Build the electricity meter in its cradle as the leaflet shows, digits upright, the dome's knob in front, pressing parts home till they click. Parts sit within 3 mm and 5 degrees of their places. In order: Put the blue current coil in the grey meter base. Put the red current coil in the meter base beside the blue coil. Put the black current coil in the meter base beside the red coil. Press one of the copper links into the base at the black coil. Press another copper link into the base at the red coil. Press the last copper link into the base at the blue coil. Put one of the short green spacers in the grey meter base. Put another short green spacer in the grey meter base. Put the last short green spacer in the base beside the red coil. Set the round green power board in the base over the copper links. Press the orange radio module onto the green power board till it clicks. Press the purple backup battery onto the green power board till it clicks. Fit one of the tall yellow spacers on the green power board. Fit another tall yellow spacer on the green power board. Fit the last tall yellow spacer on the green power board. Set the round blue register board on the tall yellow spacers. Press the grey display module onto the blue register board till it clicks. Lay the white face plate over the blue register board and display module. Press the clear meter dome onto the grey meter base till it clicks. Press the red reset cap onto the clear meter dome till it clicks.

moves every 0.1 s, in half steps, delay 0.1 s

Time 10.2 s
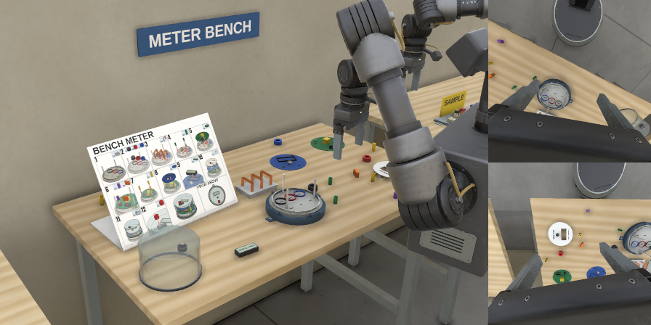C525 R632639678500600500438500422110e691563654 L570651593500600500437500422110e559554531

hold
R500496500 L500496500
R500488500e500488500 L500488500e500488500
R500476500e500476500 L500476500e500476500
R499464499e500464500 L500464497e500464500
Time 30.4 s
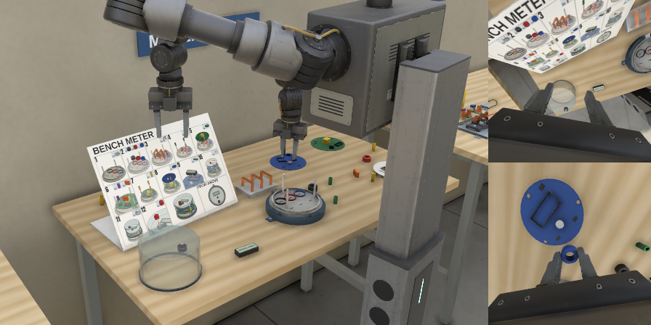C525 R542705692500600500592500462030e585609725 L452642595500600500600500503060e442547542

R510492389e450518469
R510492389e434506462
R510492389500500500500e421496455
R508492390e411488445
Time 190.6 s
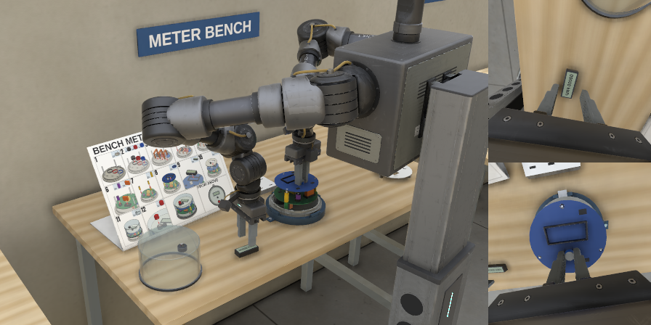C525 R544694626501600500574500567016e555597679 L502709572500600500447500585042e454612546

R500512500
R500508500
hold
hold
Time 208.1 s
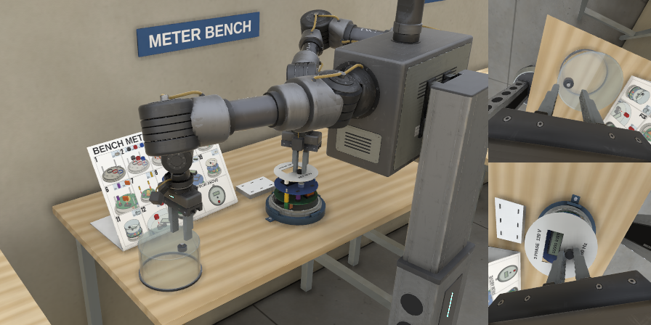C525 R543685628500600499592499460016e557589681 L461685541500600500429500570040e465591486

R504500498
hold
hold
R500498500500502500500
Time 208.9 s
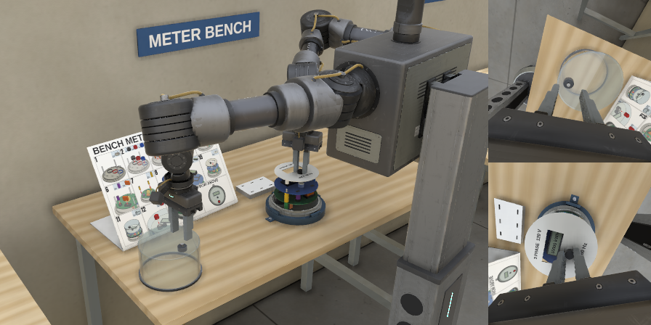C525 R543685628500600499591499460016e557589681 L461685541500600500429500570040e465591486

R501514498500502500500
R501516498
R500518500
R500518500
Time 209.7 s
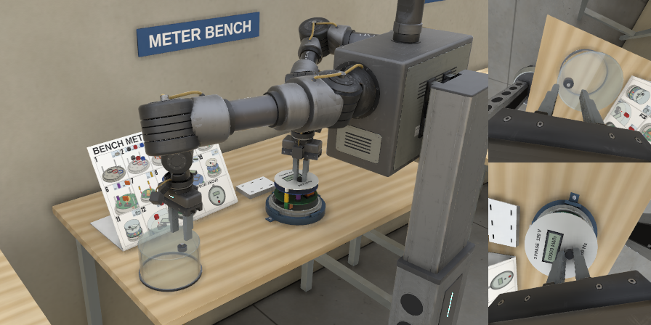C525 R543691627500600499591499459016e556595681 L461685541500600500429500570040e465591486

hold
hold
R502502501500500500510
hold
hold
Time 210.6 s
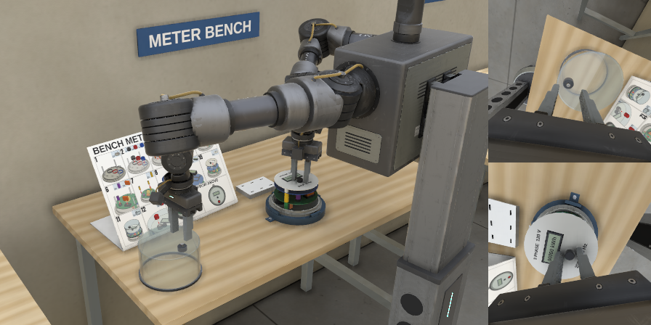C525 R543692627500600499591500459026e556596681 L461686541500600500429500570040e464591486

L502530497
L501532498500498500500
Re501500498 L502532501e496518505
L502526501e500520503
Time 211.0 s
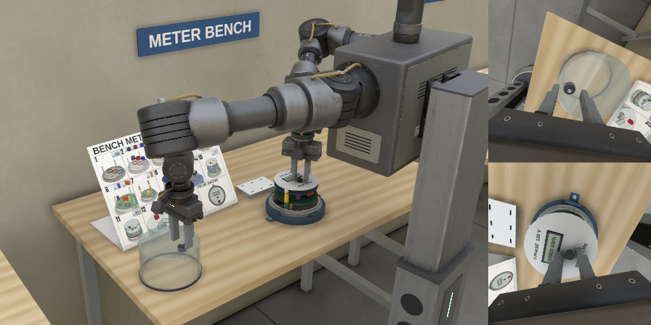C525 R543692627500600499591500459026e556596681 L462692541500600500427500569040e464594488

L500520500e502516501
L500510500e500508503
L501506498e500504503
hold
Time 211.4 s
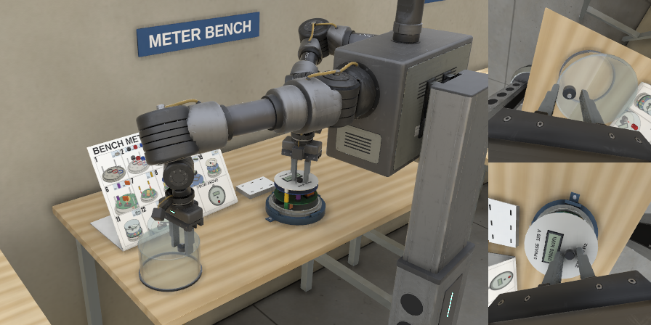C525 R543692627500600499591500459026e556596681 L462695540500600500427500569040e463596488

hold
L500500500500500500460
hold
hold
hold
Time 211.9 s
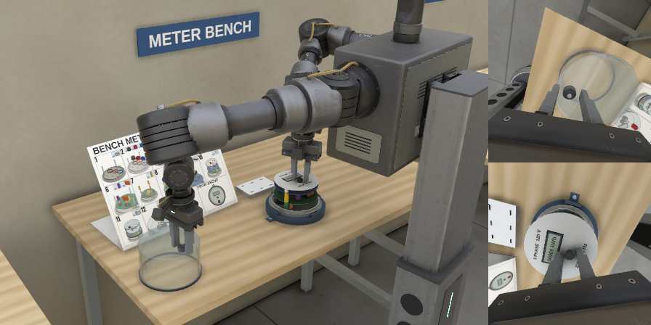C525 R543692627500600499591500459026e556596681 L462695540500600500427500569025e464596488

hold
hold
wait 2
R500490500 L500492500
R502476501 L503480502
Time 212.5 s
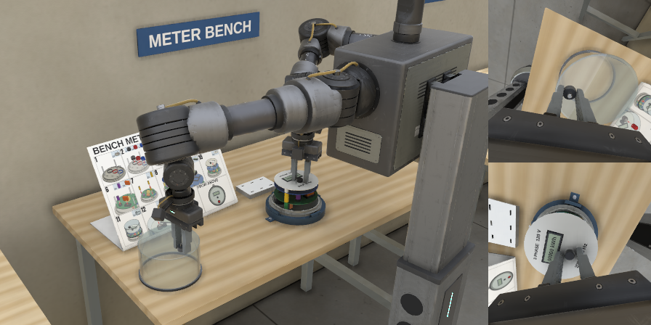C525 R543692627500600499591500459026e556595681 L462695540500600500427500569023e464596488

R509460512 L510466513
R515450527500498500500 L521456526502502501500
R527448551500494500500 L536452548500504500500
R536450571500492500500 L550456566500506500500
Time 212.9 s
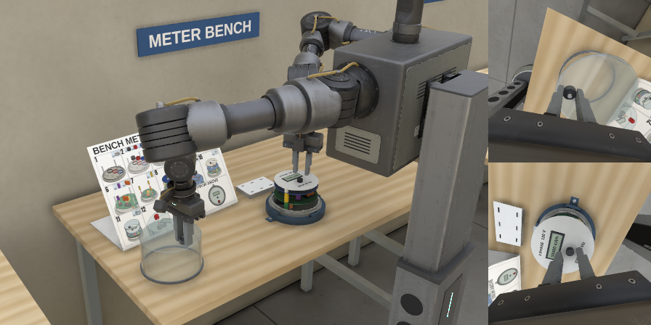C525 R545683631500600499592500460026e560587686 L464688544500600500428500569023e462593491

R542452583500492500500e568448569 L560462579500506500500
R544454587500492500500e578448570 L562464583500506500500
R547454586500490500500 L564464584501508498500e468468617
R549454588500490500500 L565464583503508500500e477452629
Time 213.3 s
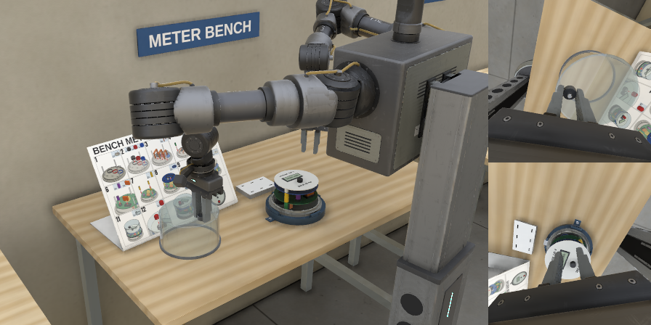C525 R554673648500600499594500465026e577577701 L477680560500600499431501572023e454588513

R549454588500490500500 L565464583502506501500e485450635
R548454589501492498500 L565464583500506500500e497456636
R548454589501492498500 L567466584500508500500e505462632
R546454588500490500500 L566466581503508500500e518462625
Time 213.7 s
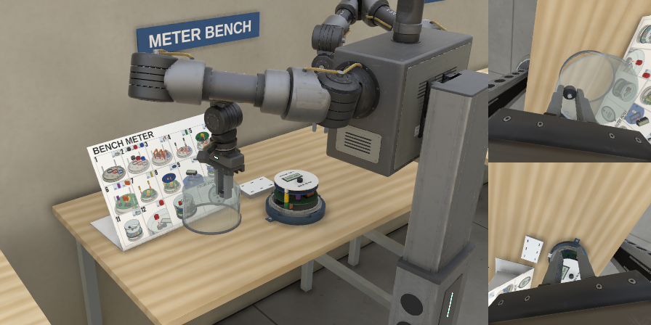C525 R564663667500600499596500472026e600569713 L490673577500600499435501576023e453579542

R547454586500490500500e614454522 L570468576e529462623
R547454586501492498500e609454513 L574468572500504500500e536464621
R546452585501492498500e604470509 L581468565e546466618
R546454585500490500500e599482505 L584472562e553466611
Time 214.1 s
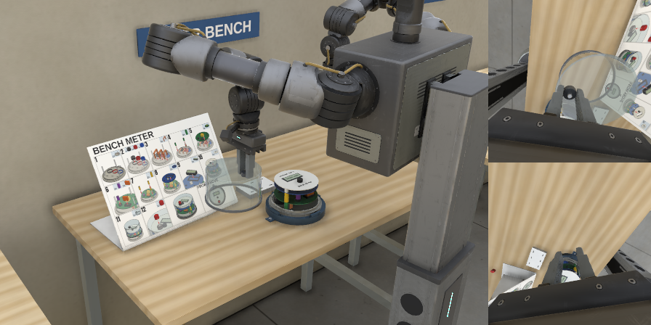C525 R574653685500600499598500478026e624561717 L505667593500600499438501578023e460571568

R542456583500490500500e589472495 L588474560503502500500e563468609
R540462576500492500500e573474490 L591476559e569472601
R530470556503494500500 L590482556e575478596
R518478536 L591486555e579484591
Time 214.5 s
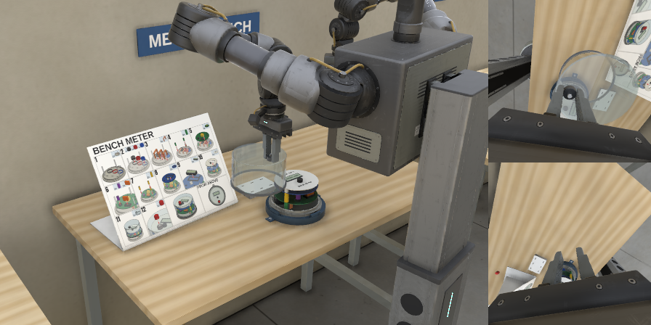C525 R582645702500600498599500485026e640557716 L524662606500600500438501579023e475565590

R508490516 L591492552503502500500e582492583
R502498504500500500500 L588498550e581498575
R500500500 L572504540500502500500e568504559
L555510530e552510545
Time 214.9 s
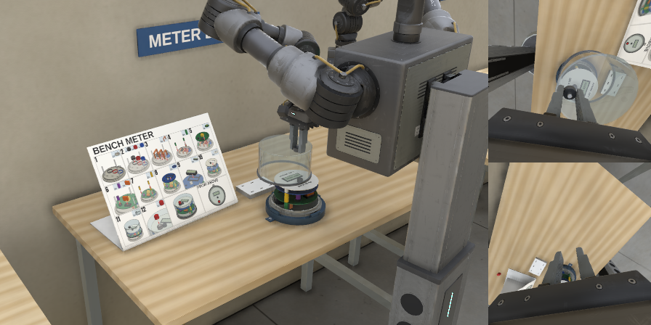C525 R584643705500600499599500486026e642556716 L543661617500600500439500579023e491565606

L531514516e531512526
L511512506
L500506500
hold
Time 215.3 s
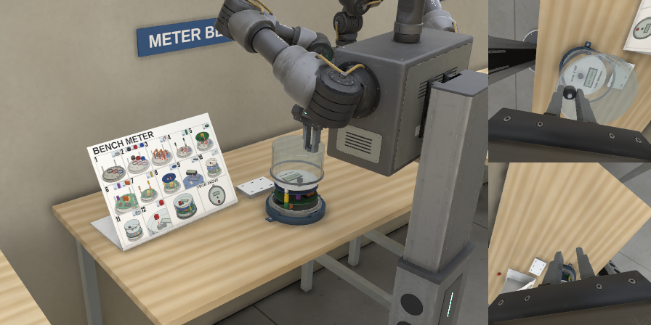C525 R584643706500600499599500486026e642557716 L549663620500600499439501579023e495567610

hold
L502498501502500501500
hold
L501504498502502501500
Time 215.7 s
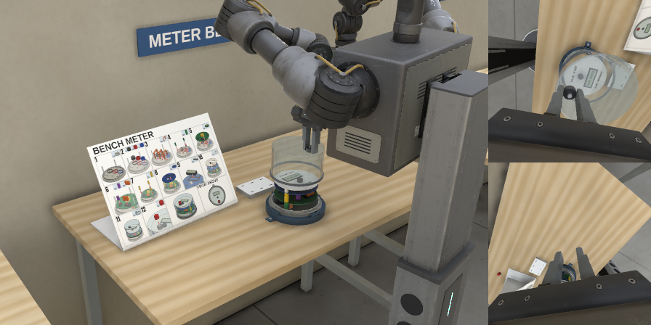C525 R584643706500600499599500486026e642556716 L549664621500600500439500579023e496567610

L500512497502504501500
L499528494
L500544497502502501500
L501556498
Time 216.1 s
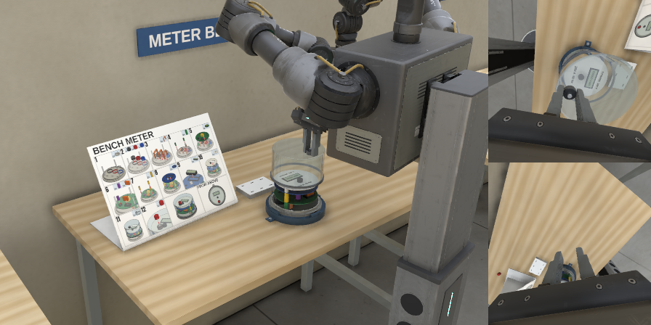C525 R584643705500600499599500486026e642557716 L549668620500600500441500581023e496572612

L500560500
L500560500
L498554499
L498542499
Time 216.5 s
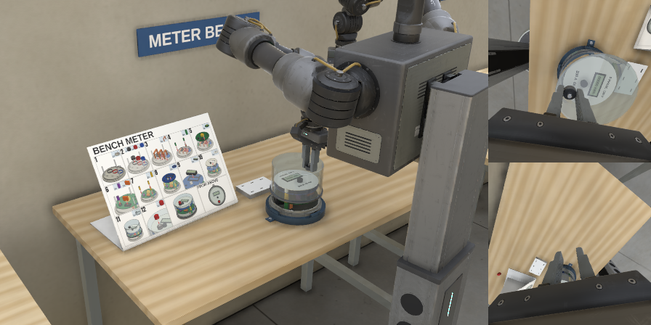C525 R584643706500600499599500486026e642556716 L549681620500600500441500581023e496584614

L501528498
L502516501
L500510500
hold
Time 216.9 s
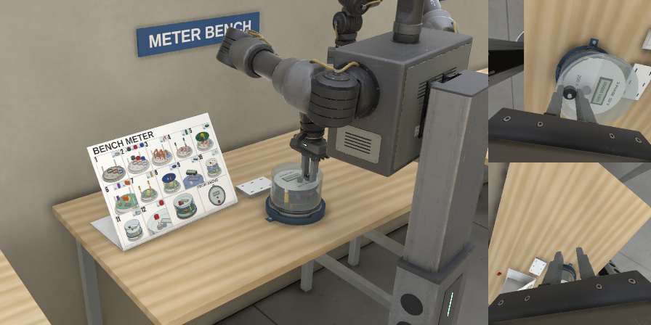C525 R584643706500600499599500486026e642556716 L549687620500600500441500581023e496589615

hold
L500502500500500500510
hold
hold
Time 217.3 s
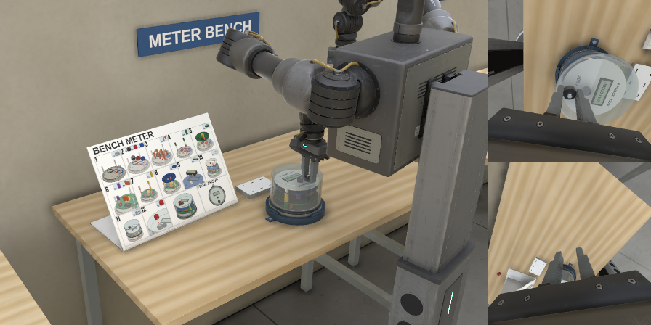C525 R584643705500600499599500486026e642557716 L549687620500600500441500581033e496589615

hold
L501496498
L501486498
L498474503
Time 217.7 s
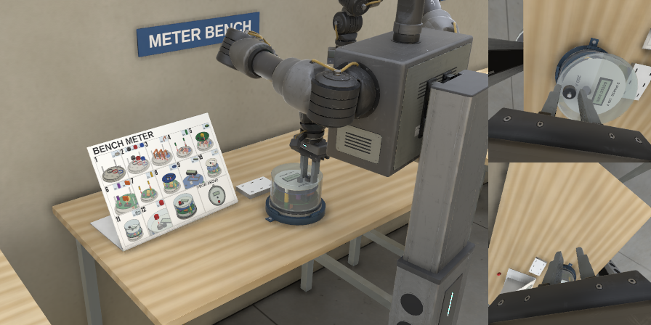C525 R584643706500600499599500486026e642557716 L549686620500600500441500581033e496588615

L491464508e493462492
L483470522500500500467e489464489
L473486535
L468504541
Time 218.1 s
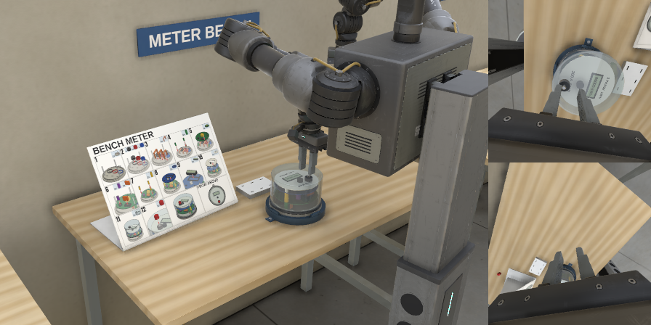C525 R584643705500600499599500486026e642557716 L546681624500600500441500581016e494582613

L471516538
L481524525
L490530513
L498530503
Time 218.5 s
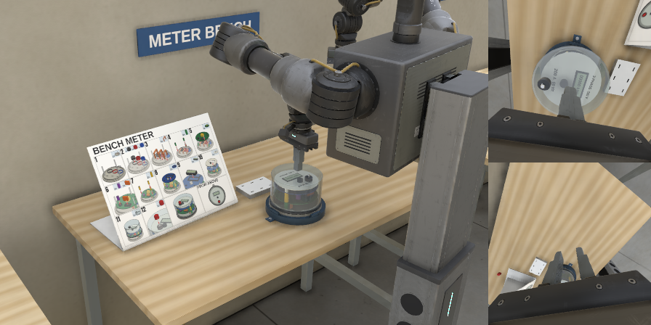C525 R584643706500600499599500486026e642557716 L541685630500600500441500581000e492586612

L500526500
L500520500
L500524500
L500528500498500499500
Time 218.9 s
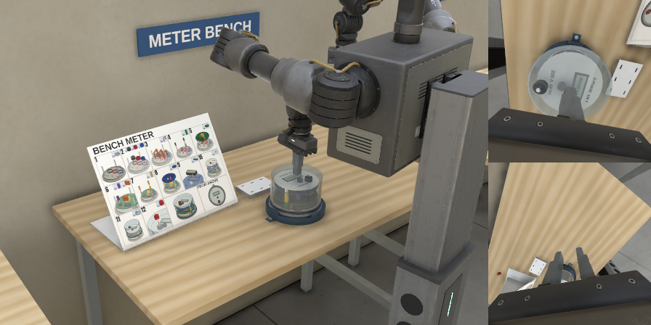C525 R584642705499600499599500486026e642557716 L541688630499600501441499581000e492588612

L500532500
L500534500
hold
R496502505 L498502503500500500510
L498502503500500500505
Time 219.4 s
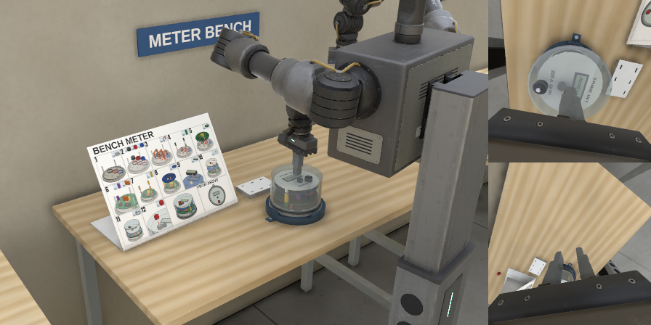C525 R584643705500600499599500486026e642557716 L541687630499600501441499581000e492588612

hold
hold
hold
L498504503
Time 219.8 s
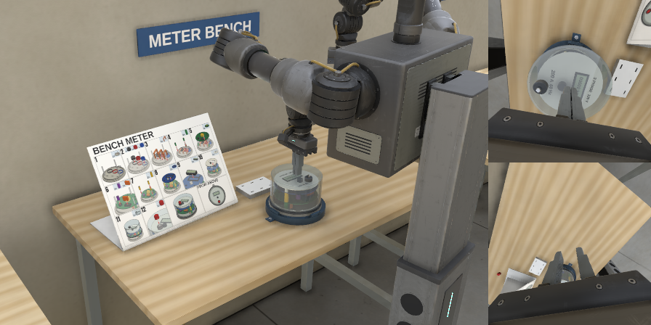C525 R584642705499600499599500486026e642557716 L541687631500600501441499581000e492588612

L498508503
L498512503
L498518503
L496524502
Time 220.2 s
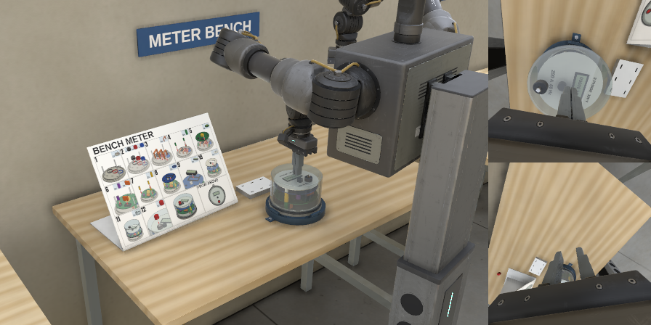C525 R584642705499600499599500486026e642557716 L541688631500600501441499581000e492588612

L496528502
L496532502
L496534502
L496502505
hold
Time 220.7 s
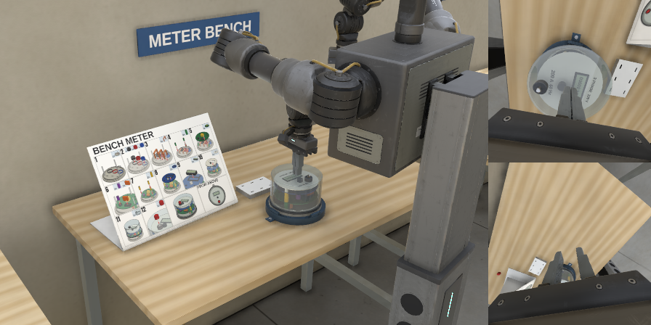C525 R584643705499600499599500486026e642557716 L541687631500600501441499581000e492588612

hold
hold
hold
hold
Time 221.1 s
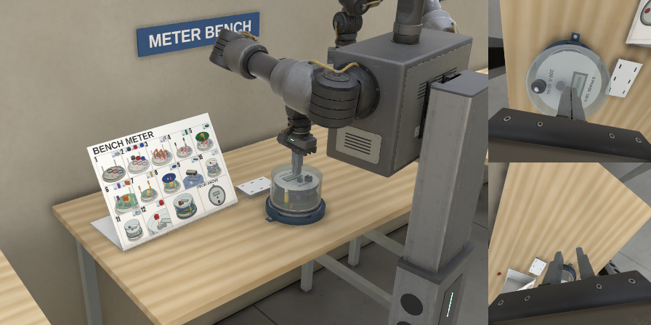C525 R584642705500600499599500486026e642557716 L541688631500600501441499581000e492588612

L498494499
L496482499500502500500
L485468503501504498500
L471458505500508497536
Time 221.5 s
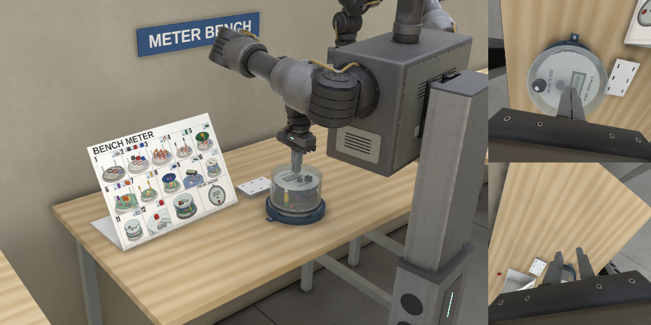C525 R584643706500600499599500486026e642557716 L539684632500600501442499582000e490585611

L453458509500514497500
L443464512500516497500
L449474511500514497500
L466484509500510497500
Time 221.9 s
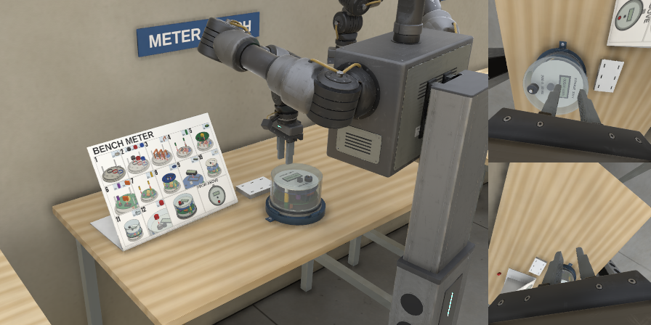C525 R584643705500600499599500486026e642557716 L529676634502600500451501587036e483579603

L484492505
L496498502500502500500
hold
hold
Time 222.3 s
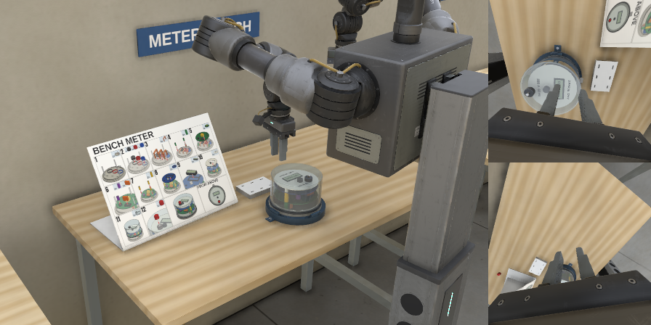C525 R584643705500600499599500486026e642557716 L527676634503600500453501588036e482578602

B501500500
B508500500
B522500500
B538500499
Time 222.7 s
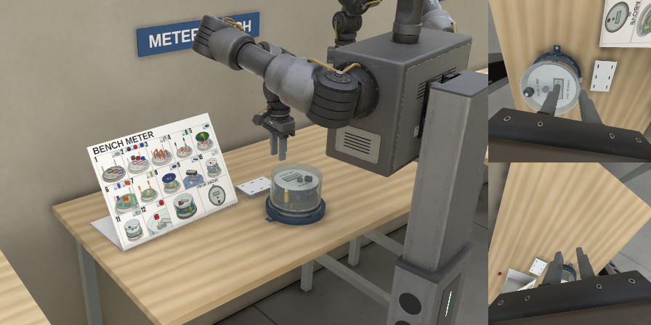C525 R582642707499600500599501486026e639557719 L525675636502600501453501588036e479578605

B550500499
B557500499
B557500499
B553500499
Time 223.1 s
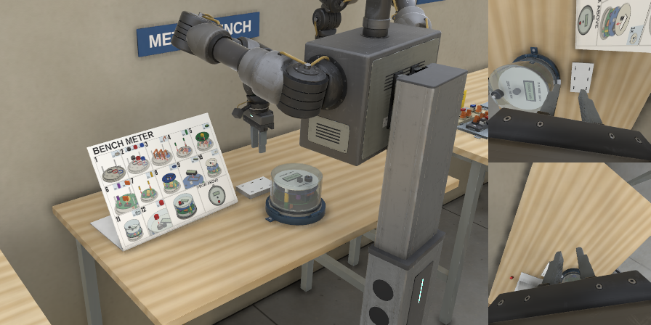C525 R564643725500600499599500485026e623557734 L507676654503600500453502588036e462578621

B544500499
B532500499
B516500500
hold
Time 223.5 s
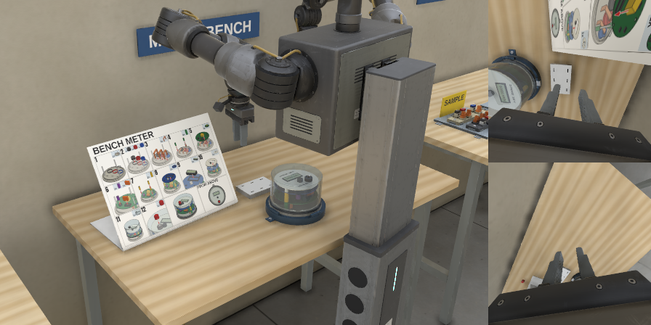C525 R554643735500600499599500485026e613557744 L497676664503600500453502588036e452578631

hold
hold
hold
hold
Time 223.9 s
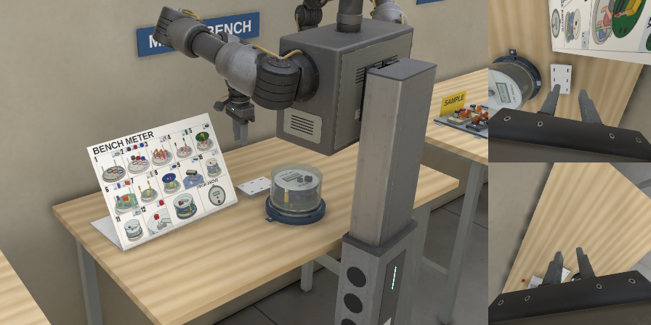C525 R555642733499600499599501485026e613557744 L498675662503600500453501588036e452578631

L490490507
L484472508500502500500
L473448512501506498500
L462430517500508497500
